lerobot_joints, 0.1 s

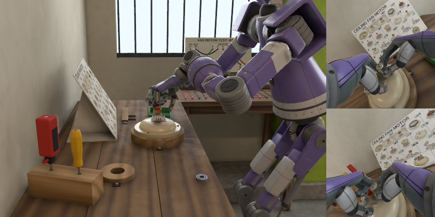R joints 44 39 -45 109 -141 22 -99, 502 -3 134, 9 92 -37, 99 -10 0, 17, tips 15 27 124, 24 61 125, 6 59 124, -10 43 55. L joints 72 28 -67 118 19 -95 70, 478 30 122, 6 0 -100, -100 1 -6, 24, tips 16 -21 125, 14 -77 126, 7 -44 74, -10 -41 66. Torso joints 457. Base. Camera 575 1310 509, -7 -95 -29, -100 7 1
{"right_j1.pos": 44.1, "right_j2.pos": 39.3, "right_j3.pos": -45.3, "right_j4.pos": 108.9, "right_j5.pos": -141.5, "right_j6.pos": 22.0, "right_j7.pos": -99.5, "right_grip.pos": 18, "right_thumb_x.pos": 15.2, "right_thumb_y.pos": 27.4, "right_thumb_z.pos": 124.1, "right_index_x.pos": 24.3, "right_index_y.pos": 60.6, "right_index_z.pos": 125.5, "right_middle_x.pos": 6.1, "right_middle_y.pos": 59.2, "right_middle_z.pos": 124.5, "right_ring_x.pos": -10.1, "right_ring_y.pos": 43.0, "right_ring_z.pos": 55.4, "left_j1.pos": 72.2, "left_j2.pos": 28.1, "left_j3.pos": -67.4, "left_j4.pos": 118.4, "left_j5.pos": 19.1, "left_j6.pos": -95.0, "left_j7.pos": 70.2, "left_grip.pos": 25, "left_thumb_x.pos": 15.6, "left_thumb_y.pos": -21.2, "left_thumb_z.pos": 124.6, "left_index_x.pos": 14.0, "left_index_y.pos": -76.7, "left_index_z.pos": 125.6, "left_middle_x.pos": 6.6, "left_middle_y.pos": -43.9, "left_middle_z.pos": 73.8, "left_ring_x.pos": -10.0, "left_ring_y.pos": -40.6, "left_ring_z.pos": 65.6, "t1.pos": 457.4, "forward.pos": 0.0, "left.pos": 0.0, "turn_left.pos": 0.0}

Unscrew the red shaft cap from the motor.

{"right_j1.pos": 44.1, "right_j2.pos": 39.0, "right_j3.pos": -45.3, "right_j4.pos": 108.8, "right_j5.pos": -141.6, "right_j6.pos": 22.0, "right_j7.pos": -99.5, "right_grip.pos": 2, "right_thumb_x.pos": 17.2, "right_thumb_y.pos": 41.3, "right_thumb_z.pos": 120.2, "right_index_x.pos": 22.8, "right_index_y.pos": 52.0, "right_index_z.pos": 122.4, "right_middle_x.pos": 6.0, "right_middle_y.pos": 57.9, "right_middle_z.pos": 124.1, "right_ring_x.pos": -10.1, "right_ring_y.pos": 42.6, "right_ring_z.pos": 55.6, "left_j1.pos": 72.2, "left_j2.pos": 28.1, "left_j3.pos": -67.4, "left_j4.pos": 118.3, "left_j5.pos": 19.4, "left_j6.pos": -94.9, "left_j7.pos": 70.1, "left_grip.pos": 24, "left_thumb_x.pos": 14.8, "left_thumb_y.pos": -19.9, "left_thumb_z.pos": 124.5, "left_index_x.pos": 15.0, "left_index_y.pos": -71.7, "left_index_z.pos": 125.6, "left_middle_x.pos": 6.6, "left_middle_y.pos": -43.9, "left_middle_z.pos": 73.9, "left_ring_x.pos": -10.1, "left_ring_y.pos": -40.9, "left_ring_z.pos": 65.4, "t1.pos": 457.3, "forward.pos": -0.1, "left.pos": -0.1, "turn_left.pos": 0.0}
